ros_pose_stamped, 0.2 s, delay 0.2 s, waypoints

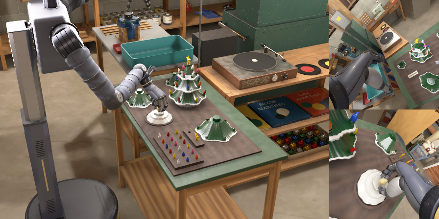R 510 -98 875, 0 0 -100, 61 -79 0, 29, tips 15 25 124, 24 69 125, 6 70 126, -10 41 62, -22 40 56. L 520 241 1308, 0 0 -100, -100 0 0, 96, tips 15 12 123, 21 -106 124, 4 -106 125, -13 -107 122, -28 -104 102. Base. Camera -143 -1928 2037, 30 80 -52, 94 -35 -1
right_pose: {position: {x: 0.5103, y: -0.0978, z: 0.8754}, orientation: {x: 0.947, y: 0.321, z: 0.000, w: 0.001}}
right_gripper: {position: 0.0294}
right_thumb: {thumb_x: 0.0147, thumb_y: 0.0247, thumb_z: 0.1241}
right_index: {index_x: 0.0238, index_y: 0.0687, index_z: 0.1253}
right_middle: {middle_x: 0.0062, middle_y: 0.0695, middle_z: 0.1257}
right_ring: {ring_x: -0.0098, ring_y: 0.0406, ring_z: 0.0623}
right_little: {little_x: -0.0220, little_y: 0.0395, little_z: 0.0558}
left_pose: {position: {x: 0.5203, y: 0.2412, z: 1.3081}, orientation: {x: 0.707, y: -0.707, z: 0.000, w: 0.000}}
left_gripper: {position: 0.0960}
left_thumb: {thumb_x: 0.0151, thumb_y: 0.0120, thumb_z: 0.1231}
left_index: {index_x: 0.0211, index_y: -0.1057, index_z: 0.1242}
left_middle: {middle_x: 0.0040, middle_y: -0.1062, middle_z: 0.1253}
left_ring: {ring_x: -0.0125, ring_y: -0.1069, ring_z: 0.1215}
left_little: {little_x: -0.0281, little_y: -0.1044, little_z: 0.1022}
base: {forward: 0.0000, left: 0.0000, turn_left: 0.000}

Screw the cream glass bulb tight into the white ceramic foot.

right_pose: {position: {x: 0.5103, y: -0.0982, z: 0.8763}, orientation: {x: 0.885, y: 0.465, z: 0.000, w: 0.001}}
right_gripper: {position: 0.0298}
right_thumb: {thumb_x: 0.0140, thumb_y: 0.0248, thumb_z: 0.1241}
right_index: {index_x: 0.0239, index_y: 0.0686, index_z: 0.1253}
right_middle: {middle_x: 0.0061, middle_y: 0.0696, middle_z: 0.1257}
right_ring: {ring_x: -0.0099, ring_y: 0.0410, ring_z: 0.0636}
right_little: {little_x: -0.0210, little_y: 0.0395, little_z: 0.0576}
left_pose: {position: {x: 0.5207, y: 0.2409, z: 1.3083}, orientation: {x: 0.707, y: -0.707, z: 0.000, w: 0.000}}
